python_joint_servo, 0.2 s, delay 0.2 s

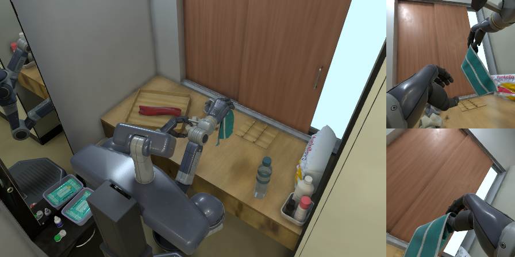R joints -66 52 36 96 -56 -40 11, 601 50 1182, 85 2 -53, 53 1 85, 0, tips 17 46 122, 22 59 125, 4 56 125, -13 51 122, -28 54 109. L joints 26 1 0 112 83 -53 -41, 506 193 1019, 65 -63 -41, -60 -10 -80, 40, tips 15 -20 124, 21 -74 125, 4 -74 125, -13 -75 122, -27 -77 109. Torso joints 552. Base. Camera -410 -548 2235, 55 43 -72, 60 -80 -1
right.servo_j([-1.153, 0.912, 0.631, 1.677, -0.971, -0.701, 0.187])
right.gripper.move(0.000)
right.move_thumb(0.017, 0.046, 0.122)
right.move_index(0.022, 0.059, 0.125)
right.move_middle(0.004, 0.056, 0.125)
right.move_ring(-0.013, 0.051, 0.122)
right.move_little(-0.028, 0.054, 0.109)
left.servo_j([0.461, 0.022, 0.001, 1.955, 1.452, -0.924, -0.713])
left.gripper.move(0.040)
left.move_thumb(0.015, -0.020, 0.124)
left.move_index(0.021, -0.074, 0.125)
left.move_middle(0.004, -0.074, 0.125)
left.move_ring(-0.013, -0.075, 0.122)
left.move_little(-0.027, -0.077, 0.109)
torso.move(0.552)
base.move(0.000, 0.000, 0.000)

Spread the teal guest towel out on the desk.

right.servo_j([-1.157, 1.005, 0.614, 1.457, -1.364, -0.704, 0.525])
right.move_thumb(0.018, 0.062, 0.113)
right.move_index(0.020, 0.044, 0.120)
right.move_middle(0.004, 0.050, 0.123)
left.servo_j([0.416, -0.019, -0.036, 1.860, 1.626, -0.739, -0.687])
left.move_thumb(0.015, -0.019, 0.124)
left.move_ring(-0.013, -0.074, 0.122)
